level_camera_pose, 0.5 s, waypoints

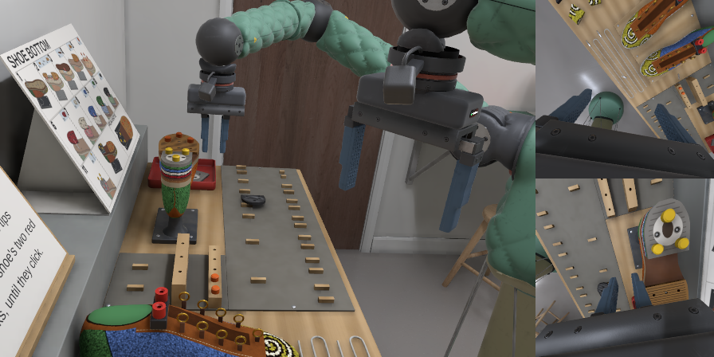R -78 340 933, 0 100 1, -99 0 -10, 25. L 157 207 461, 0 100 0, -74 0 68, 110. Camera 524, 4 40 92, 100 -10 0
R480585483500600501401500490025 L539552365500600500426500568110

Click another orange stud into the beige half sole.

R491603440500600500401500489024
